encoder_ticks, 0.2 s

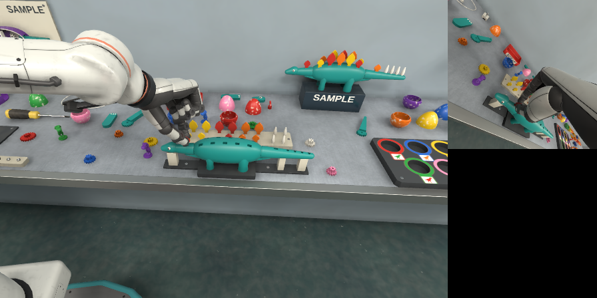R joints 66 -14 118 23 45 -89, 339 -432 101, 1 -34 -94, 96 -26 10, 0, tips 21 55 176, 23 78 178, 9 65 89, -14 61 80, -31 60 73. Torso joints 261. Base. Camera -174 -465 491, 75 -10 -65, -12 -99 1
2804,1888,3394,2314,2564,1038,0,21,55,176,23,78,178,9,65,89,-14,61,80,-31,60,73,261,0,0,2048

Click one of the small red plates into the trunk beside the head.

2804,1888,3393,2312,2565,1039,0,21,54,175,23,80,177,9,64,89,-15,60,80,-30,59,73,261,0,0,2048
